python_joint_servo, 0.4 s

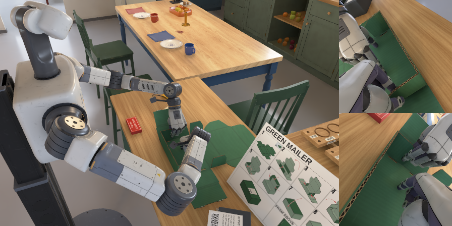R joints 57 35 -79 89 87 -51 -42, 509 -58 794, 1 0 -100, 8 100 0, 67, tips 17 -9 122, 15 102 125, 6 43 74, -10 40 66, -21 39 60. L joints 49 29 -60 87 79 -77 -44, 495 74 815, -10 14 -99, 3 99 14, 0, tips 16 -38 124, 17 -50 125, 6 -45 62, -10 -43 56, -22 -42 51. Torso joints 699. Base. Camera 123 -854 1700, 29 74 -60, 93 -38 -2
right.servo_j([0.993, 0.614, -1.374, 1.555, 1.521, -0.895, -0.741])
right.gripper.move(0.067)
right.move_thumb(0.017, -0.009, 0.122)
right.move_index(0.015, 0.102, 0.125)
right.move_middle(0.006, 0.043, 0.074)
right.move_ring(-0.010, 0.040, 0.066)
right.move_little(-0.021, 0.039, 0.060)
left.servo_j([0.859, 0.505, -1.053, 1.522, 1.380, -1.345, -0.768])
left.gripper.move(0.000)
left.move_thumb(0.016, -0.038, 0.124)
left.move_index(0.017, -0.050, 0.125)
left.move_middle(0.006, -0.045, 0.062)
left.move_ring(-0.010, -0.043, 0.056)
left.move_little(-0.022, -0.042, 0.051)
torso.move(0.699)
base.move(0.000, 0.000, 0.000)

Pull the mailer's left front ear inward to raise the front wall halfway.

right.servo_j([0.988, 0.601, -1.391, 1.526, 1.511, -0.906, -0.752])
right.gripper.move(0.052)
right.move_thumb(0.014, -0.008, 0.122)
right.move_index(0.019, 0.091, 0.128)
right.move_middle(0.006, 0.044, 0.075)
right.move_ring(-0.010, 0.041, 0.067)
left.servo_j([0.877, 0.503, -1.045, 1.526, 1.389, -1.365, -0.757])
left.move_thumb(0.015, -0.035, 0.124)
left.move_index(0.017, -0.052, 0.125)
left.move_ring(-0.010, -0.044, 0.055)
torso.move(0.698)
